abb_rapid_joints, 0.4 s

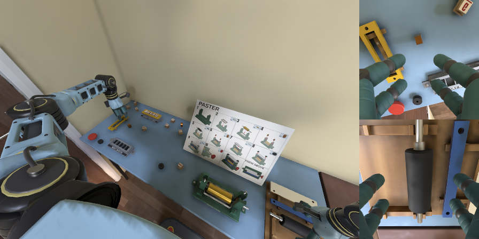R joints 65 81 -90 121 73 -71 43, 363 -329 68, 0 0 -100, 100 0 0, 82, tips 19 -49 131, 19 49 131, -19 49 131, -19 -49 131. L joints 69 77 -78 61 -90 81 -127, 433 611 128, 0 -1 -100, -34 -94 1, 33, tips 18 25 131, 19 -24 131, -19 -24 131, -19 24 131. Torso joints 716. Base. Camera 124 39 639, 62 34 -71, 48 -88 0
T_ROB_R: MoveAbsJ [64.7,81.2,-89.6,121.3,73.1,-71.3,43.1], vmax, fine, tool0;
T_ROB_R: g_MoveTo 81.9;
T_ROB_R: Set_thumb [18.6,-49.2,130.9];
T_ROB_R: Set_index [18.6,48.9,130.9];
T_ROB_R: Set_middle [-18.6,48.7,131.0];
T_ROB_R: Set_ring [-18.6,-49.1,131.1];
T_ROB_L: MoveAbsJ [69.0,77.3,-77.7,60.8,-89.7,80.7,-127.2], vmax, fine, tool0;
T_ROB_L: g_MoveTo 32.7;
T_ROB_L: Set_thumb [18.5,24.8,131.5];
T_ROB_L: Set_index [18.6,-24.1,130.8];
T_ROB_L: Set_middle [-18.6,-23.7,130.8];
T_ROB_L: Set_ring [-18.6,24.2,131.3];
Set_torso [716.4];
Set_base [0.0,0.0,0.0];

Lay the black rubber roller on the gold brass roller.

T_ROB_R: MoveAbsJ [62.9,79.7,-90.7,119.2,71.4,-69.0,43.2], vmax, fine, tool0;
T_ROB_R: g_MoveTo 55.0;
T_ROB_R: Set_thumb [18.6,-34.8,131.0];
T_ROB_R: Set_index [18.6,35.3,131.0];
T_ROB_R: Set_middle [-18.6,35.1,131.1];
T_ROB_R: Set_ring [-18.6,-35.3,131.2];
T_ROB_L: MoveAbsJ [69.0,77.4,-77.7,60.8,-89.7,80.7,-127.2], vmax, fine, tool0;
T_ROB_L: g_MoveTo 32.6;
T_ROB_L: Set_index [18.6,-24.2,130.8];
T_ROB_L: Set_middle [-18.6,-24.0,130.9];
T_ROB_L: Set_ring [-18.6,24.1,131.3];
